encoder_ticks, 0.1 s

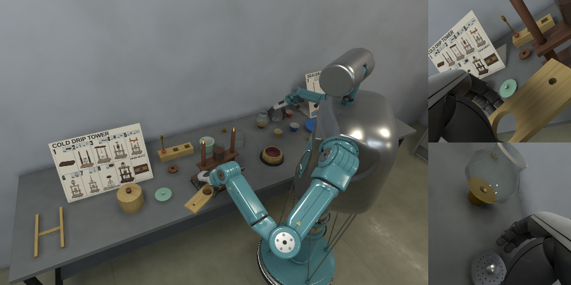R joints -9 49 23 62 87 -57 -66, 330 -614 23, 0 0 -100, 97 25 0, 78, tips 15 0 124, 21 93 125, 4 93 126. L joints 31 54 -22 116 51 -75 18, 482 292 221, 0 0 -100, -95 31 0, 53, tips 15 -12 124, 21 -80 126, 4 -80 125. Torso joints 351. Base. Camera 223 960 1104, 25 -71 -65, -94 -35 2
1951,2608,2314,2749,3040,1404,1292,78,15,0,124,21,93,125,4,93,126,2399,2659,1792,3372,2633,1197,2253,53,15,-12,124,21,-80,126,4,-80,125,351,0,0,2048

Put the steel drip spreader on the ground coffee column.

1966,2602,2305,2729,3038,1409,1275,78,15,0,124,21,93,125,4,93,126,2399,2659,1792,3372,2634,1197,2253,38,16,-29,122,20,-69,124,4,-74,124,351,0,0,2048
